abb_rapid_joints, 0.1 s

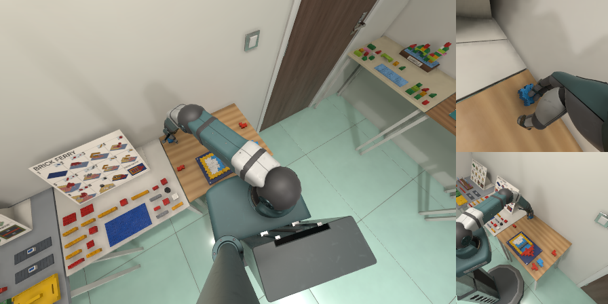R joints -32 86 59 10 0, 601 355 42, -17 -11 -98, 83 52 -20, 48, tips 15 15 124, 21 78 125, 4 78 124. Torso joints 825. Base. Camera -2 156 994, 40 -11 -91, -27 -96 0
MoveAbsJ [-31.9,85.8,58.8,9.8,-0.1], vmax, fine, tool0;
g_MoveTo 47.5;
Set_thumb [15.2,15.5,124.5];
Set_index [21.2,78.4,125.2];
Set_middle [4.2,77.6,124.3];
Set_torso [825.0];
Set_base [0.0,0.0,0.0];

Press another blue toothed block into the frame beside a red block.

MoveAbsJ [-31.9,85.0,61.3,8.8,-0.1], vmax, fine, tool0;
g_MoveTo 48.4;
Set_thumb [15.5,15.8,124.5];
Set_index [21.2,78.7,125.2];
Set_middle [4.2,79.1,126.1];
Set_base [-0.1,0.0,0.0];
